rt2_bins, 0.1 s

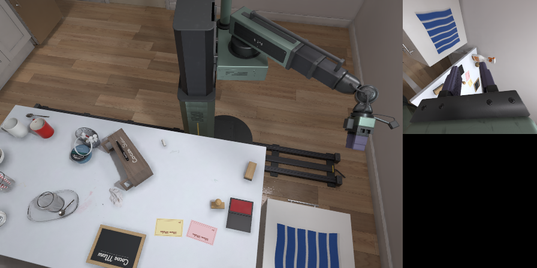R 419 -522 629, -13 -81 -57, -9 -56 82, 38. Base. Camera -90 -958 1426, -5 51 -86, 100 5 -3

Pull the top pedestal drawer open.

0 128 128 121 128 128 128 151 128 128 128
